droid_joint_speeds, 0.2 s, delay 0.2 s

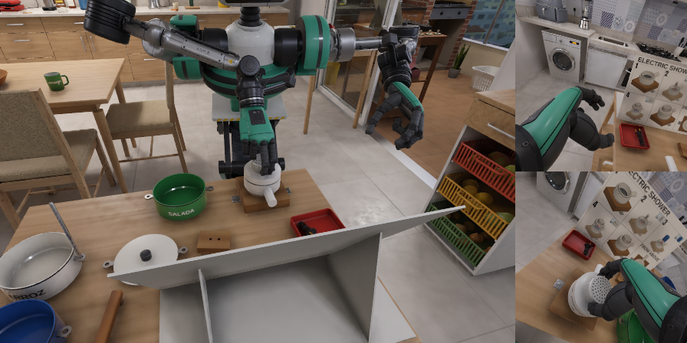R joints 128 29 -114 119 71 -64 88, 466 -6 108, -2 0 -100, 99 14 -2, 50, tips 17 14 125, 24 79 125, 6 80 125, -10 43 56, -22 42 51. L joints 37 95 -23 130 64 -42 102, 518 263 201, 40 -63 -67, -84 -55 1, 57, tips 15 -11 124, 24 -83 125, 6 -83 125, -10 -41 65, -21 -39 59. Torso joints 227. Base. Camera 1049 -90 508, -80 10 -59, 11 99 2

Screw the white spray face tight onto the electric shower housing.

[-0.16, -0.67, 0.09, -0.80, 0.77, -1.03, 1.49, 0.64, -0.005, 0.003, 0.000, 0.000, 0.000, 0.000, 0.000, 0.000, 0.000, 0.000, 0.000, 0.000, 0.000, 0.000, 0.000, 0.00, 0.01, 0.00, 0.01, 0.00, 0.01, 0.01, 0.41, 0.000, 0.000, 0.000, 0.000, 0.000, 0.000, 0.000, 0.000, 0.000, 0.000, 0.000, 0.000, 0.000, 0.000, 0.000, -0.001, 0.000, 0.000, 0.00]
